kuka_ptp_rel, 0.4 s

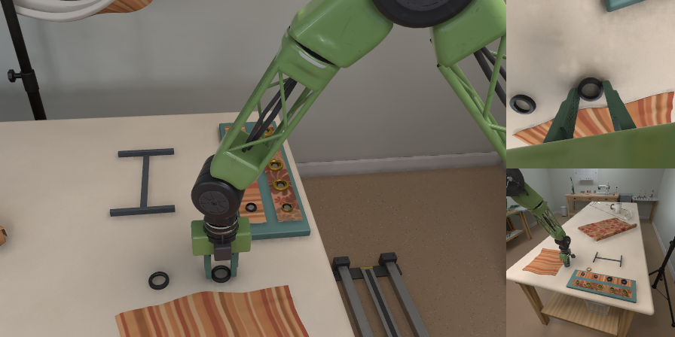R joints -17 39 115 0 26 71, 741 209 7, 0 0 -100, -81 -58 0, 40. Torso joints 666. Base. Camera 419 741 784, 34 -70 -62, -88 -47 4

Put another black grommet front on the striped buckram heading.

PTP_REL {A1 3.43, A2 -3.18, A3 -0.64, A4 -0.02, A5 3.88, A6 -3.40}
GRIP(32.8)
